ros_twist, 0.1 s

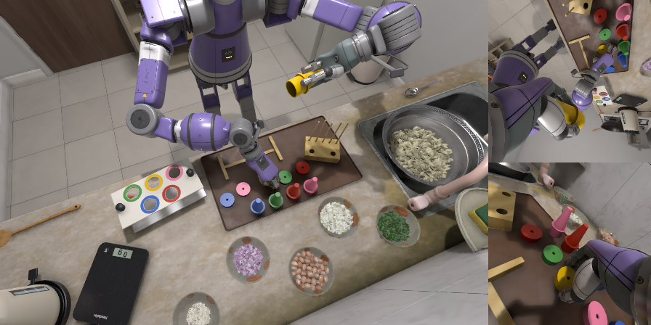R 508 -22 31, 0 1 -100, 91 41 0, 42, tips 15 18 124, 24 76 126, 6 75 125, -10 41 58. L 450 64 401, 15 -99 -4, 54 5 84, 33, tips 14 -22 124, 23 -70 125, 5 -70 125, -10 -43 56. Base. Camera 806 -199 855, -42 13 -90, 34 94 -2

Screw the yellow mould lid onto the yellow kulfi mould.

right_twist: {linear: {x: -0.010, y: -0.019, z: 0.170}, angular: {x: 0.36, y: 0.24, z: -0.07}}
right_gripper: {position: 0.028}
right_thumb: {thumb_x: 0.000, thumb_y: 0.000, thumb_z: 0.000}
right_index: {index_x: 0.000, index_y: 0.000, index_z: 0.000}
right_middle: {middle_x: 0.000, middle_y: 0.000, middle_z: 0.000}
right_ring: {ring_x: 0.000, ring_y: 0.009, ring_z: -0.013}
left_twist: {linear: {x: 0.003, y: -0.016, z: 0.001}, angular: {x: -0.10, y: 0.52, z: 0.00}}
left_gripper: {position: 0.018}
left_thumb: {thumb_x: 0.000, thumb_y: 0.000, thumb_z: 0.000}
left_index: {index_x: 0.000, index_y: 0.000, index_z: 0.000}
left_middle: {middle_x: 0.000, middle_y: 0.000, middle_z: 0.000}
left_ring: {ring_x: 0.000, ring_y: 0.000, ring_z: 0.000}
cmd_vel: {linear: {x: 0.000, y: 0.000}, angular: {z: 0.00}}
